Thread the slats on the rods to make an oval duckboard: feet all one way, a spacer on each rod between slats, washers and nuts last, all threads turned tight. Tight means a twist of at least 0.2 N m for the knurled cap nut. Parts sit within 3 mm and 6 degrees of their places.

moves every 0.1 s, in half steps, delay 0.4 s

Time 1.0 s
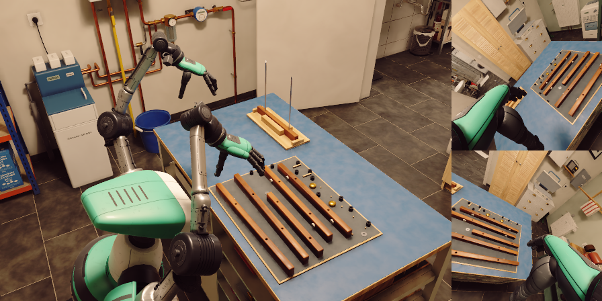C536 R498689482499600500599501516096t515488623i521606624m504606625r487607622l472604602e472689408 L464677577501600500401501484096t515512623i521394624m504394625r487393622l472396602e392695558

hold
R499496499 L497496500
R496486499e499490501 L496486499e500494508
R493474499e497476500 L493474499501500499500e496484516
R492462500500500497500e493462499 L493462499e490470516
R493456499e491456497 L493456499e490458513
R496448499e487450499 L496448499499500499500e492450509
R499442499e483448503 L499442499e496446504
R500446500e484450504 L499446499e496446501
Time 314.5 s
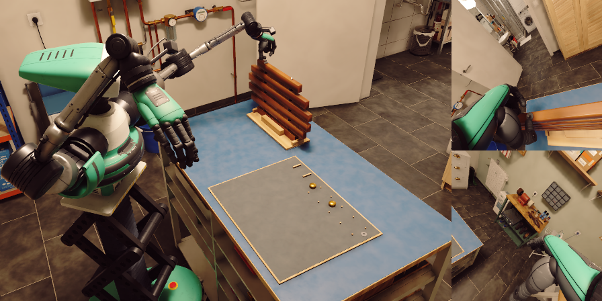C536 R467631425500600500571501429096t515488623i521606624m504606625r487607622l472604602e392640419 L535698690500600499437499422016t517475607i517431608m506456574r490460566l479461560e445681647

B542459499
B543459499
B542459499
B540461500
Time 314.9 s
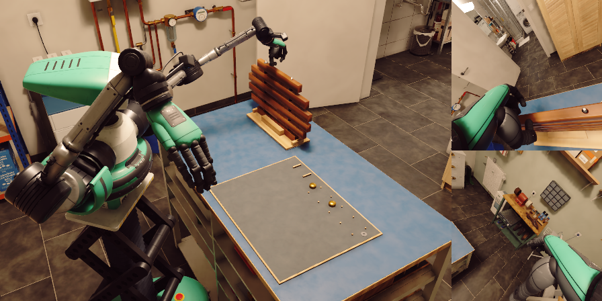C536 R477632406499600501570501429096t515488623i521606624m504606625r487607622l472604602e403640400 L545698671500600499437499423016t517475607i517431608m506456574r490460566l479461560e456681627

B536465499
B532469499
B527474499
B522479500
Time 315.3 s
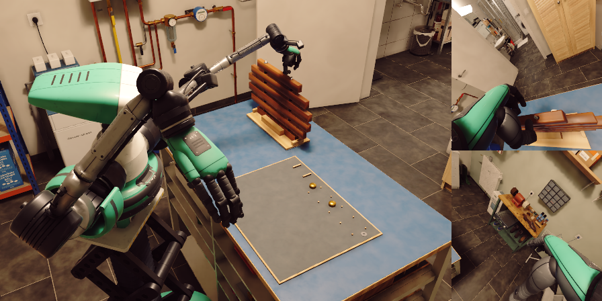C536 R489632384499600501570501429096t515488623i521606624m504606625r487607622l472604602e414640379 L558698649500600499437499423016t517475607i517431608m506456574r490460566l479461560e468681606

B515486500
B508492500
hold
hold
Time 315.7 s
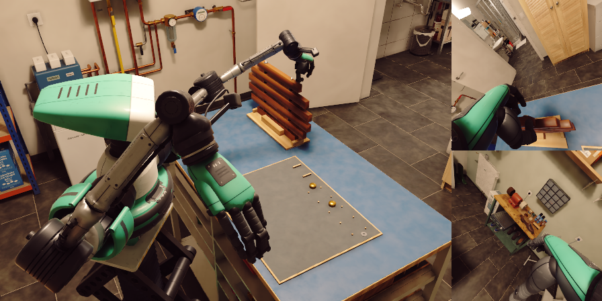C536 R498632368499600501570501429096t515488623i521606624m504606625r487607622l472604602e422640365 L567698633500600499436499423016t517475607i517431608m506456574r490460566l479461560e476681592

hold
hold
hold
hold
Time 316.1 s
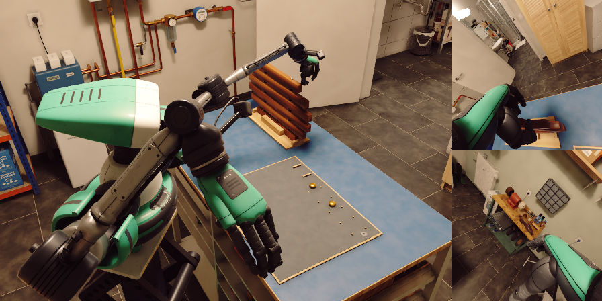C536 R500632365499600501570501429096t515488623i521606624m504606625r487607622l472604602e423640362 L569698629500600499436499423016t517475607i517431608m506456574r490460566l479461560e477681590

hold
hold
hold
hold
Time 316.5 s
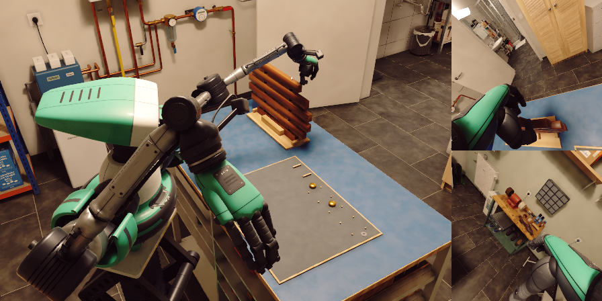C536 R500632365499600501570501429096t515488623i521606624m504606625r487607622l472604602e423640362 L569698630500600499436499423016t517475607i517431608m506456574r490460566l479461560e477681590

L504508482500502500500i500499500
L510518462500504500500
L516534435500506500500t500501500
L522544412500506500500
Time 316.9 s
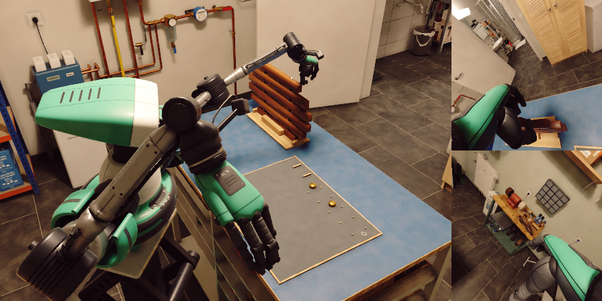C536 R499632366499600501570501429096t515488623i521606624m504606625r487607622l472604602e423640362 L569698630500600499436499423016t517475607i517431608m506456574r490460566l479461560e477681590

L525552398500508500500
L526552394497510500500
L527552395497510500500
L527550395499508501500
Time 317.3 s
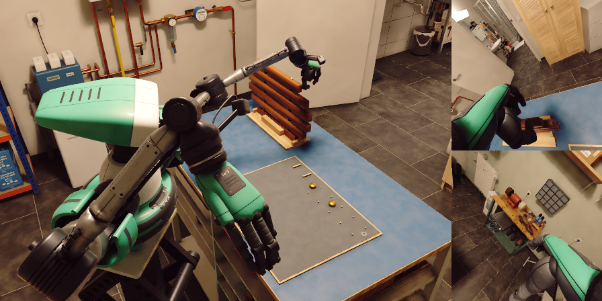C536 R499632365499600501570501429096t515488623i521606624m504606625r487607622l472604602e423640362 L571703620500600500434500425017t517475607i517431608m506456574r490460566l479461560e475682591

L526552397500508500500
L526552397500510500500
L526550397499510499500
L526550397499508499500
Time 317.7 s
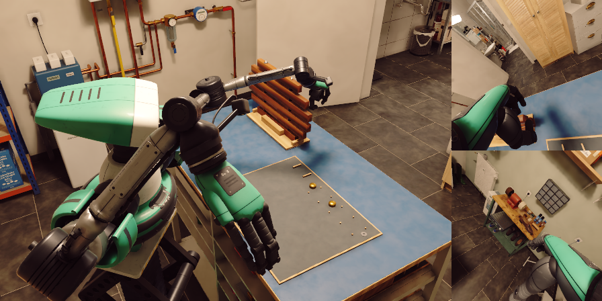C536 R499632365499600501570501429096t515488623i521606624m504606625r487607622l472604602e423640362 L577713599500600500430500429018t517476607i517431608m506456574r490460566l479461560e477685590

L526550397500508500500e541518470
L526550397499510501500e542518466
L529548397500510500500e545520460
L528550398500508500500
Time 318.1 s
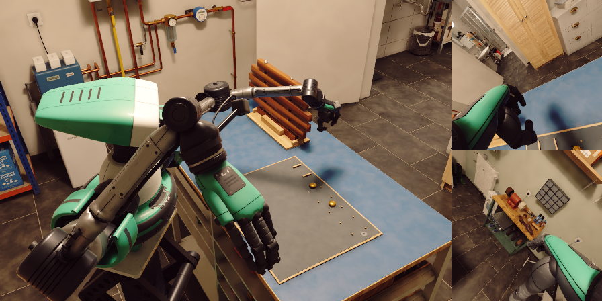C536 R499632365499600501570501429096t515488623i521606624m504606625r487607622l472604602e423640362 L583724578500600500425500433018t517476607i517430608m506456574r490460566l479461560e484689585

L526550397499508499500
L526550397499510499500
L526550397500510500500
L526550397500508500500
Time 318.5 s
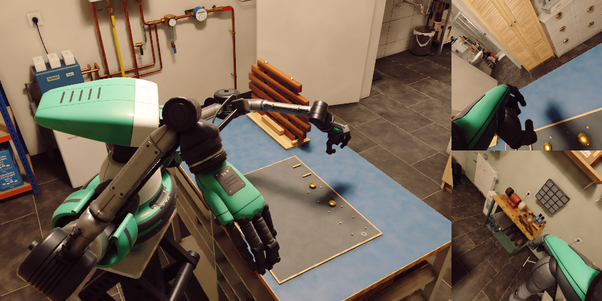C536 R499632365499600501570501429096t515488623i521606624m504606625r487607622l472604602e423640362 L589735556500600500421500438018t517476607i517430608m506456574r490460566l479461560e494693577

L527550395499508499500
L528550398500508497500
L525554404501510499500e532518425
L523558411501510499500
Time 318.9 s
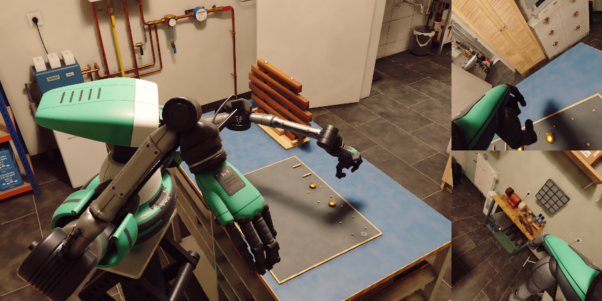C536 R499632365499600501570501429096t515488623i521606624m504606625r487607622l472604602e423640362 L594746535499600500418499443018t517476607i517430608m506456574r490460566l479461560e503699564

L521560428499508499500
L514562443499506499500
L510548465500504497500
L507528479500504497500
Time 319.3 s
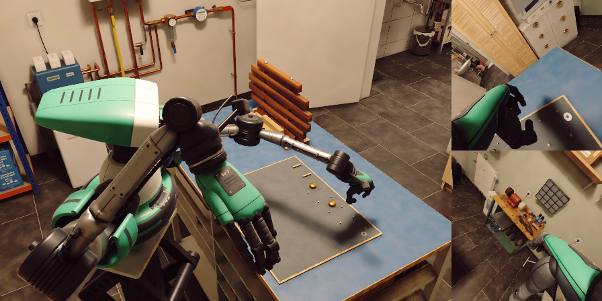C536 R499632365499600501570501429096t515488623i521606624m504606625r487607622l472604602e423640362 L600757514499600500414500449018t517476607i517430608m506456574r490460566l479461560e509703548

L503510491
hold
L500500500500500500500
hold
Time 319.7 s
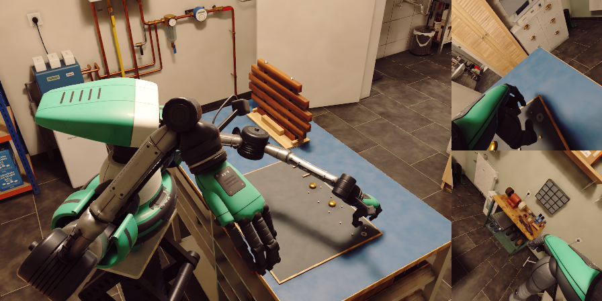C536 R499632365499600501570501429096t515488623i521606624m504606625r487607622l472604602e423640362 L603768504500600500412500452018t517476607i517430608m506456574r490460566l479461560e511707539

hold
hold
L499508501
L497520503
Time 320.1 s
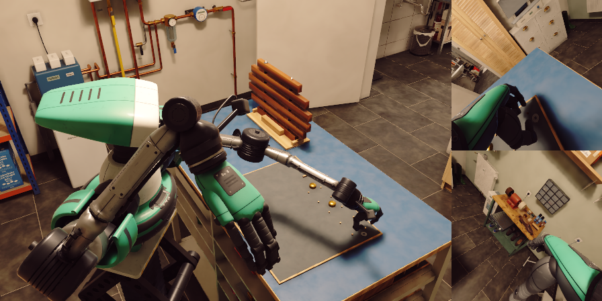C536 R499632365499600501570501429096t515488623i521606624m504606625r487607622l472604602e423640362 L603769503500600500412500453018t517476607i517430608m506456574r490460566l479461560e511708538

L496534504
L497538503
L499534501
L499526501
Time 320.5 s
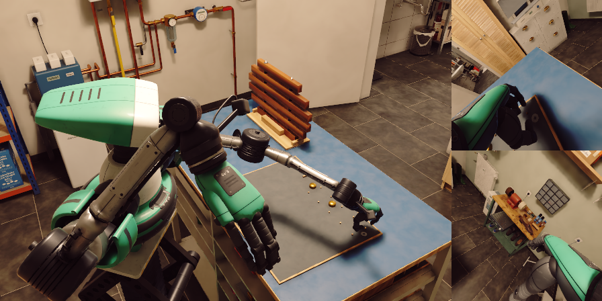C536 R499632365499600501570501429096t515488623i521606624m504606625r487607622l472604602e423640362 L603771503500600500412500453018t517476607i517430608m506456574r490460566l479461560e510708538

L500518500
L500510500
L500504500
hold
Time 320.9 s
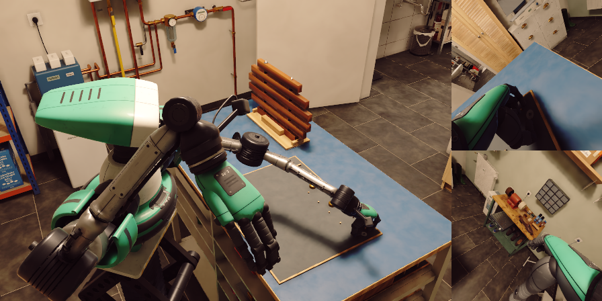C536 R499632365499600501570501429096t515488623i521606624m504606625r487607622l472604602e423640362 L603778504500600500412500453018t517476607i517430608m506456574r490460566l479461560e510711537

L500502500499500501500
Li499500500
hold
hold
hold
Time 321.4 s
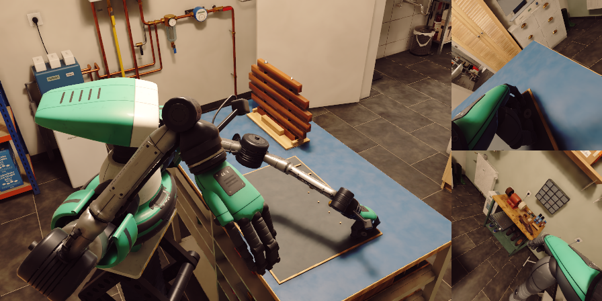C536 R499632365499600501570501429096t515488623i521606624m504606625r487607622l472604602e423640362 L603779504500600500412500453018t517476607i517431608m506456574r490460566l479461560e510712536

Lt500497500i500502500
Lt501495500i501505500
hold
Li500504501
Lt500498500i500504500
Lt500498500i500505500
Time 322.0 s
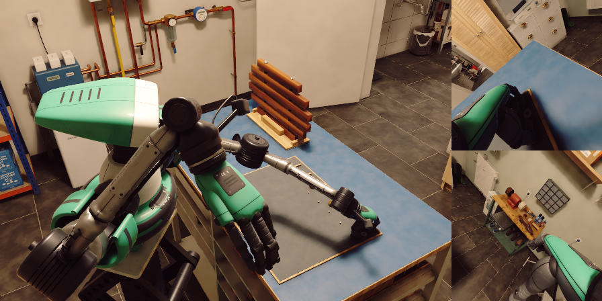C536 R499632365499600501570501429096t515488623i521606624m504606625r487607622l472604602e423640362 L603779503500600500412500453014t517474606i517433607m506456574r490460566l479461560e510712536

Lt500498500i501505500
Lt500497500i500504500
hold
Lt500499499i500502499r500500499
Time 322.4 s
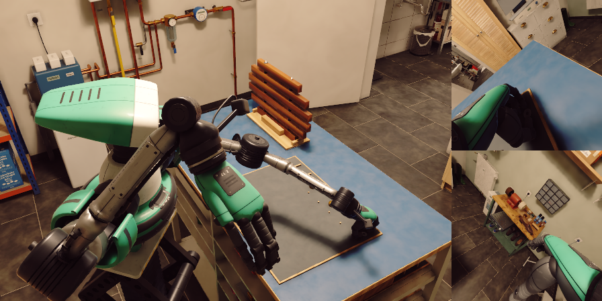C536 R499632365499600501570501429096t515488623i521606624m504606625r487607622l472604602e423640362 L603779503500600500412500453008t518470606i518438607m506456574r490460566l479461560e510712536

Lt501497498i501504498m500500497r500500497l501500497
hold
Lt500496498m500500497r500500497
Li501505498m500500497r500500497l501500497
Lm500500497
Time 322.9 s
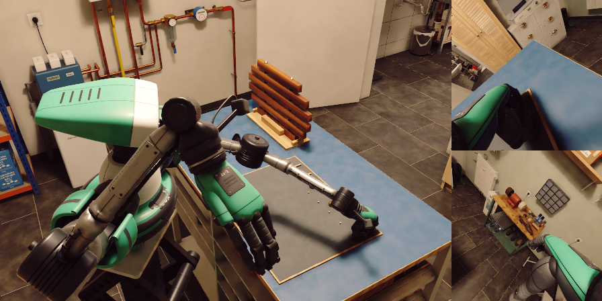C536 R499632365499600501570501429096t515488623i521606624m504606625r487607622l472604602e423640362 L603779504500600500412500453006t518469607i518440608m506456573r490460565l479461559e510712536

L500500500m500500497r500500497
L500498500m500500497r500500497l500499498
L500494500
L500482500501500499500m500499498r500499498
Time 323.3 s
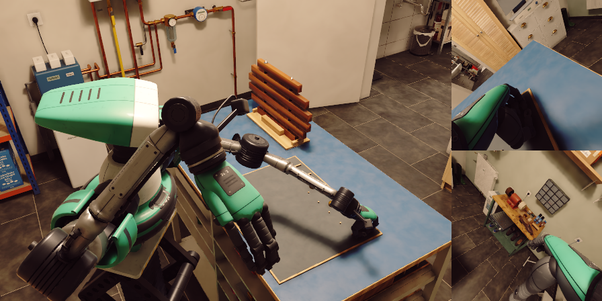C536 R499632365499600501570501429096t515488623i521606624m504606625r487607622l472604602e423640362 L603779504500600500412500453006t518469607i519440608m507456569r490460561l479461555e510712536

L499466501
L499440501r499499499l500499499
L499424501
L499430501
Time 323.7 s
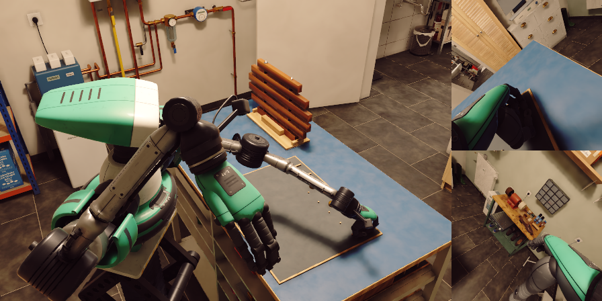C536 R499632365499600501570501429096t515488623i521606624m504606625r487607622l472604602e423640362 L603778503500600500412500453006t518468607i519440608m507456566r490460559l479460553e510711537

L499452499m500500499r500499499
L500476500
hold
hold
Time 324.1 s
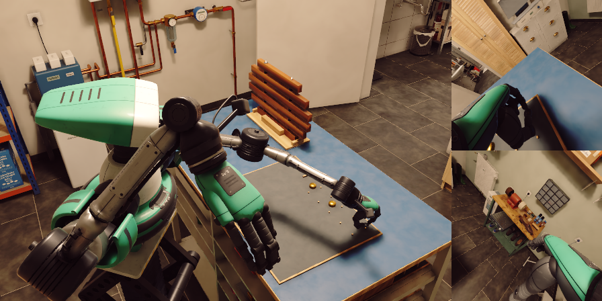C536 R499632365499600501570501429096t515488623i521606624m504606625r487607622l472604602e423640362 L602765504501600500412501453006t518468607i519440608m507455565r490459558l479459552e510707541

hold
B498502500
B493507500
B486514500
B479521500
